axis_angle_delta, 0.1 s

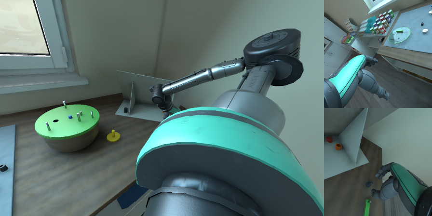R 185 -578 83, -4 -3 -100, -66 -75 5, 39, tips 15 20 124, 24 74 125, 7 74 125, -10 40 66, -22 39 60. L 389 428 212, 0 0 -100, -86 -51 0, 96, tips 15 12 123, 21 -106 124, 4 -106 125, -13 -107 122, -28 -104 102. Base. Head -69 28. Camera 122 -85 471, 22 -82 -53, -91 -36 19

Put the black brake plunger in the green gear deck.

right position: 0.0 0.0 0.0; rotation: -0.89 -0.03 -0.46 0.2; gripper: 3.9; index: 0.0 0.0 0.0; middle: 0.0 0.0 0.0; ring: -0.1 0.0 0.0; little: 0.0 0.0 0.0
left position: 0.0 0.0 0.0
base: 0.0 0.0 0.0
head: 0.1 0.0
